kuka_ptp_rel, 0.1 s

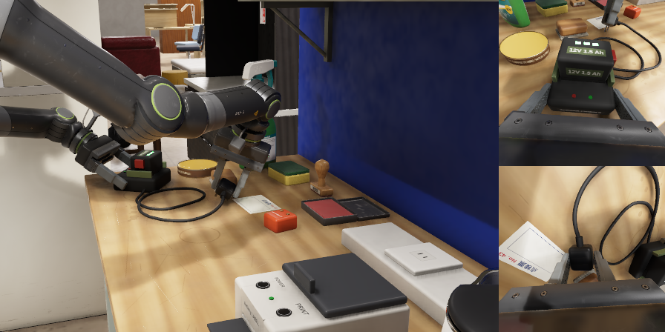R joints 43 27 43 47 -90 152, 642 -342 884, 5 40 -91, -32 87 36, 39. L joints 45 -7 34 57 -60 95, 651 -86 873, 19 -82 -55, -97 -22 0, 100. Torso joints 805. Camera -389 -915 1264, 86 43 -27, 45 -89 -1

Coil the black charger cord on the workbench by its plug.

R: PTP_REL {A1 0.41, A2 0.11, A3 -1.30, A4 0.67, A5 0.13, A6 -1.15}
R: GRIP(28.9)
L: PTP_REL {A1 0.02, A2 0.01, A3 -0.05, A4 0.04, A5 0.01, A6 -0.04}
L: GRIP(85.0)
